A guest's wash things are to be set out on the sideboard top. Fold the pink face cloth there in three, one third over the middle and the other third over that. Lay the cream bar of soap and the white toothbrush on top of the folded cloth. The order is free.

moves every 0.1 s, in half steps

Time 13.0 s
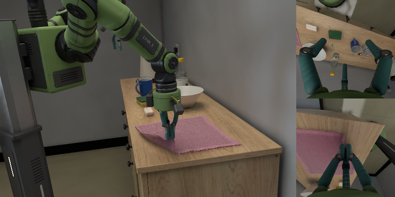C516 R513588438500600499432500426006e468486408 L463531588500600500419500558102e395486594

R584488549502540500500
R586504547500540500500
R584520543500538500500
R577526538500534500500
R564530523500528500500
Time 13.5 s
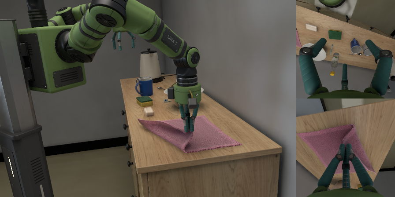C516 R530588447499600500415499447006e483492413 L463532588500600500419500558102e395486594

R551530506500518498500
R537532485500510498500
R526530472
R519530460
R517528459
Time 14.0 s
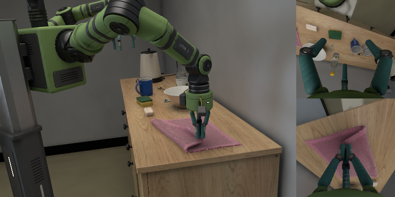C516 R537593446500600500411500454006e489497415 L463531588500600500419500558102e395486594

R513526459
R511522463
R506514473
R503508484
hold
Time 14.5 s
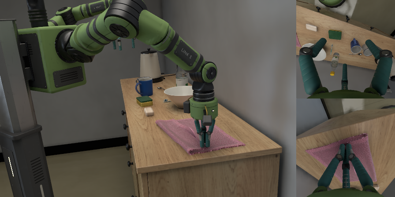C516 R539598439500600500411500454006e489498415 L463531588500600500419500558102e395486594

hold
hold
R500500500500502500531
hold
hold
hold
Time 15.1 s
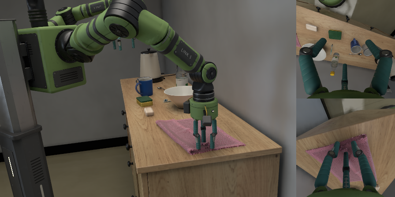C516 R539598438500600500411500454037e489498415 L463531588500600500419500558102e395486594

hold
hold
R502496500
R504478500500496500500
R512458501500494500500
R534438501500492500500
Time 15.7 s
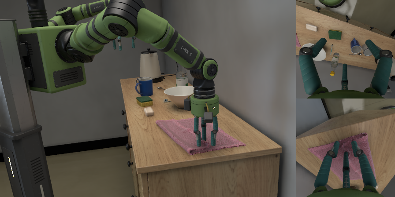C516 R540594438500600500412500453037e488497415 L463532588500600500419500558102e395486594

R561432505500492500500
R595448506
R619474510
R627506510
R617532509
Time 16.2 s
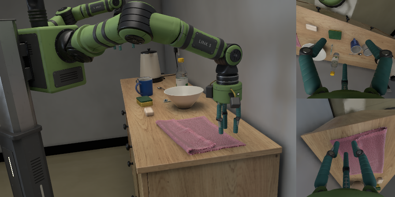C516 R557587440500600500413500450037e496503419 L463531588500600500419500558102e395486594

R589548505
R558554503
R532542501
hold
hold
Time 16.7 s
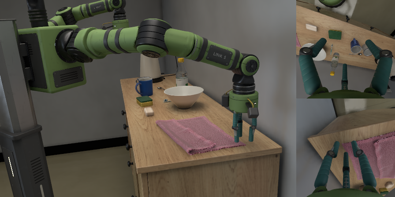C516 R570595441500600500413500450037e505513428 L463531588500600500419500558102e395486594

hold
hold
R497514508
R493526517500498500500
R493534519
R495532512500498500491
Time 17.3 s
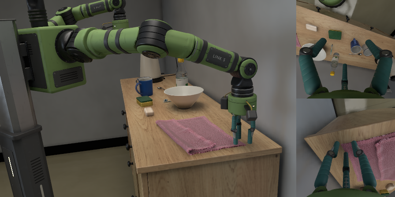C516 R569598442500600500414500450037e506514429 L463531588500600500419500558102e395486594

R496520506
R496512504500500500484
R494506502
R494506502498500500490
R494506502
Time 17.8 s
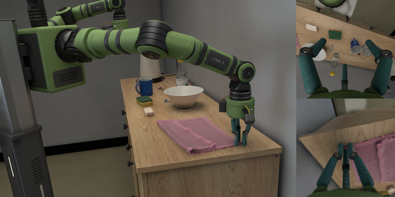C516 R568600443500600500414500449010e506515429 L463531588500600500419500558102e395486594

R494504502498500500495
R494504502500500500495
R494504502
hold
hold
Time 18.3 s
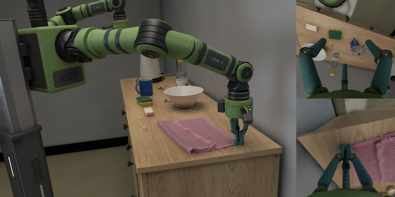C516 R567601444501600500414500450007e505514428 L463531588500600500419500558102e395486594

R498504500500500502500
hold
hold
hold
R488494497500492500500
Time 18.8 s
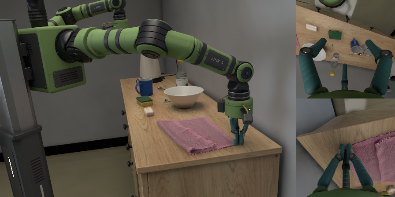C516 R567601444500600500414500450007e505514429 L463532588500600500419500558102e395486594

R477482494500484500500
R463464489500474500500
R451450484500466502500
R436444479500458502500
R424446474500454502500
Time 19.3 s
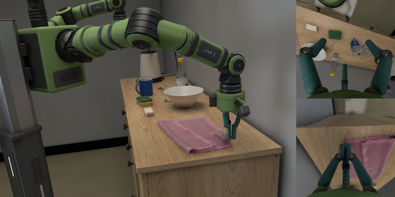C516 R559593441500600500425500433007e500507423 L463531588500600500419500558102e395486594

R413460471500450500500e432442449
R407476469500450500500e430452452
R412498473500454502500
R420516476500460502500
R434530481502470502500
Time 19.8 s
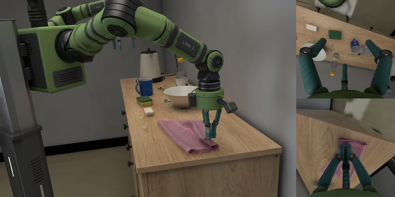C516 R542590436500600499450499414007e487497414 L463531588500600500419500558102e395486594

R449536484502478500500
R461538487500484500500
R469536490
R479524494500494500500
R488514497
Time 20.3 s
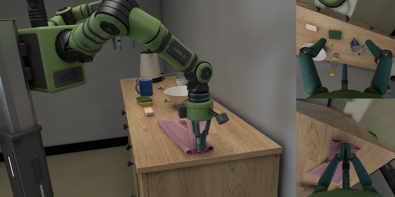C516 R535597434500600500458500409007e484496412 L463531588500600500419500558102e395486594

hold
hold
hold
R500502500500500502530
hold
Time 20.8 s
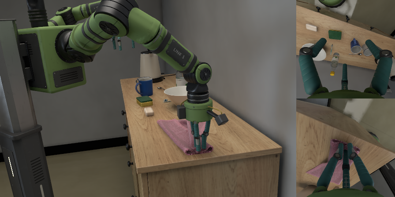C516 R534597434500600500458500409022e484496412 L463532588500600500419500558102e395486594

hold
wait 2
R500498500
R500496502
R502480504500496500500
R503462512500492500500
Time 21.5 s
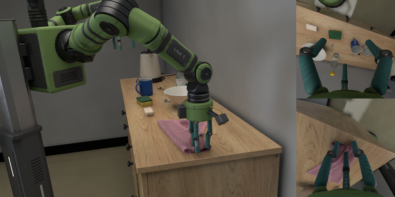C516 R534597434499600500458500409037e484496412 L463531588500600500419500558102e395486594

R509444531500486500500
R514438555500482500500
R523452586500480500500
R529472612500478500500
R535490630500478500500
